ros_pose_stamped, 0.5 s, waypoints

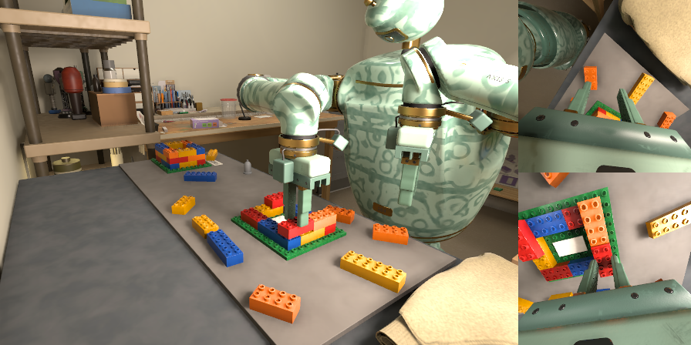R 517 59 70, 0 1 -100, -4 100 1, 24. L 364 177 123, 0 -1 -100, 91 42 0, 48. Base. Camera 867 460 323, -53 -79 -30, -83 55 0
right_pose: {position: {x: 0.5174, y: 0.0587, z: 0.0703}, orientation: {x: 0.020, y: -1.000, z: -0.005, w: 0.001}}
right_gripper: {position: 0.0245}
left_pose: {position: {x: 0.3640, y: 0.1769, z: 0.1227}, orientation: {x: 0.537, y: 0.843, z: -0.002, w: 0.002}}
left_gripper: {position: 0.0482}
base: {forward: 0.0000, left: 0.0000, turn_left: 0.000}

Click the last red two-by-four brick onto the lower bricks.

right_pose: {position: {x: 0.5179, y: 0.0582, z: 0.0619}, orientation: {x: 0.020, y: -1.000, z: -0.005, w: 0.002}}
right_gripper: {position: 0.0002}
left_pose: {position: {x: 0.3641, y: 0.1769, z: 0.1227}, orientation: {x: 0.537, y: 0.843, z: -0.002, w: 0.002}}
base: {forward: 0.0000, left: -0.0001, turn_left: -0.001}
